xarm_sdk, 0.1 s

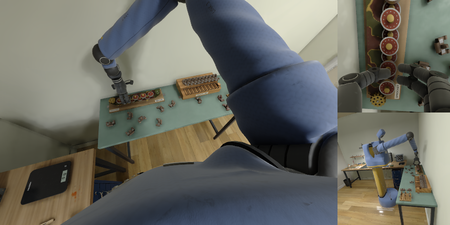R 724 129 878, 1 -1 -100, -100 -1 -1, 13, tips 0 -18 158, 15 17 160, -15 17 160. Base. Head -16 57. Camera 125 -21 1528, 52 -15 -84, -27 -96 0
arm.set_servo_cartesian([724.3, 129.0, 877.8, -179.6, -0.3, -89.7])
arm.set_gripper_position(72)
arm.move_thumb(0.0, -18.3, 158.2)
arm.move_index(15.2, 17.3, 159.9)
arm.move_middle(-15.2, 17.0, 159.6)
base.move(0.0, 0.0, 0.0)
head.move(-15.9, 57.0)

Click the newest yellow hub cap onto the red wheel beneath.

arm.set_servo_cartesian([724.4, 129.3, 862.9, -179.7, -0.3, -89.7])
arm.set_gripper_position(73)
arm.move_thumb(0.0, -17.9, 158.1)
arm.move_index(15.2, 17.5, 159.8)
arm.move_middle(-15.2, 17.2, 159.5)
